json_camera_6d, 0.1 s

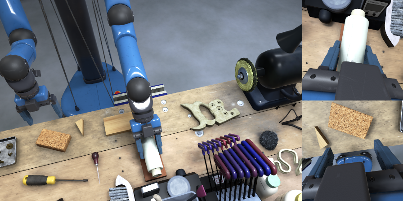R -379 59 847, 8 69 72, -96 24 -12, 94. L -2 174 805, 17 94 31, -96 22 -14, 54. Camera 837, 0 -54 -84
{"right": {"position": [-0.379, 0.059, 0.847], "rotation": [0.251, 0.681, -0.688, -0.964, 0.238, -0.116], "gripper": 0.094}, "left": {"position": [-0.002, 0.174, 0.805], "rotation": [0.204, 0.275, -0.940, -0.965, 0.220, -0.145], "gripper": 0.054}}

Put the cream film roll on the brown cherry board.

{"right": {"position": [-0.379, 0.059, 0.848], "rotation": [0.251, 0.681, -0.688, -0.964, 0.238, -0.116], "gripper": 0.094}, "left": {"position": [-0.002, 0.176, 0.810], "rotation": [0.203, 0.274, -0.940, -0.965, 0.220, -0.145], "gripper": 0.044}}
